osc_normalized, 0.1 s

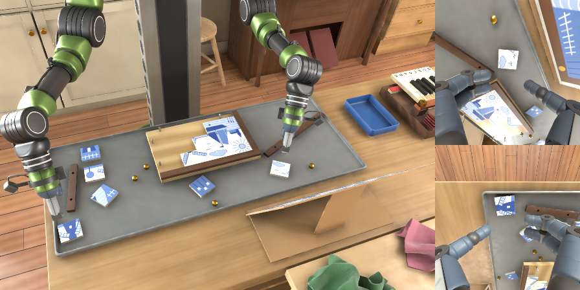R 651 -500 888, -1 0 -100, -100 -9 1, 50, tips 0 -34 131, 12 33 132, -12 33 132. L 641 156 890, 0 1 -100, 82 -58 -1, 50, tips 0 34 131, 12 -33 132, -12 -33 132. Base. Camera 1275 -333 1704, -63 26 -73, 35 94 4

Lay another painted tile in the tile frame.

[0.001, 0.000, -0.071, 0.000, 0.000, 0.000, 0.21, 0.000, 0.000, 0.000, 0.000, 0.000, 0.000, 0.000, 0.000, 0.000, 0.000, 0.000, -0.072, 0.000, 0.000, 0.000, 0.20, 0.000, 0.000, 0.000, 0.000, 0.000, 0.000, 0.000, 0.000, 0.000, 0.000, 0.000, 0.000]
